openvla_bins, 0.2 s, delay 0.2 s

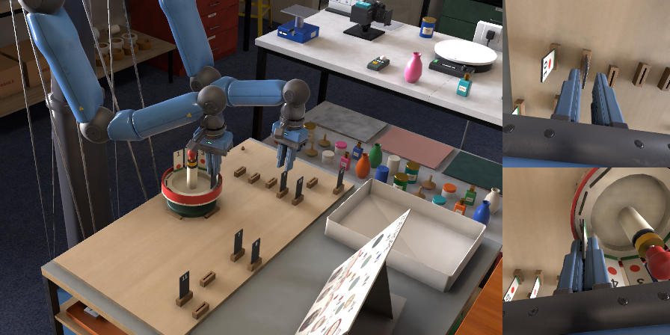R -103 5 1680, -2 78 62, -93 -25 28, 6. L 98 -9 1774, -11 88 46, -80 -36 48, 18. Base. Camera 1066, 6 -84 -54

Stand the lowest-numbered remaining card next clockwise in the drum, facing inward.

131 129 128 128 128 128 1 128 128 128 128 128 128 50 128 128 128
